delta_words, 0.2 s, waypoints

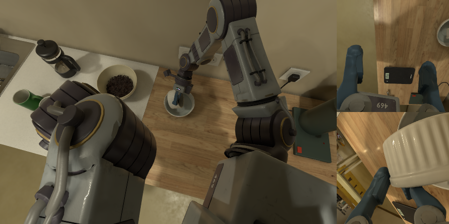R 34 650 303, -26 80 -54, 38 60 70, 4. L -104 350 63, 0 100 0, 44 0 90, 72. Base. Camera 788, 0 93 36, 100 0 0

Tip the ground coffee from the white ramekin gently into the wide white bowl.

R right 11 down 3 tipaway 1 tipleft 13 close 4 L right 0 tipaway 0 B500500500
